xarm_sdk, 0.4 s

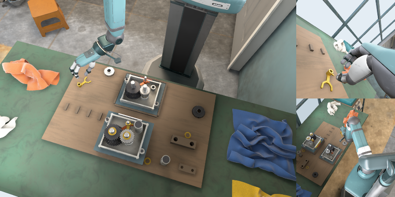R 548 -353 89, 37 -28 -88, 70 -53 47, 28, tips 15 25 125, 24 68 125, 6 68 125. Base. Camera 864 81 858, -38 -13 -92, -38 93 3
arm.set_servo_cartesian([547.5, -353.2, 88.6, 152.2, 0.2, 52.7])
arm.set_gripper_position(248)
arm.move_thumb(14.8, 25.1, 124.5)
arm.move_index(24.1, 68.1, 125.1)
arm.move_middle(6.1, 68.0, 125.1)
base.move(0.0, 0.0, 0.0)

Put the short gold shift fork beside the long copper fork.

arm.set_servo_cartesian([546.6, -356.1, 53.4, 152.2, 0.2, 52.2])
arm.set_gripper_position(244)
arm.move_thumb(15.0, 25.6, 124.1)
arm.move_index(24.2, 68.3, 125.1)
arm.move_middle(6.1, 68.6, 125.1)
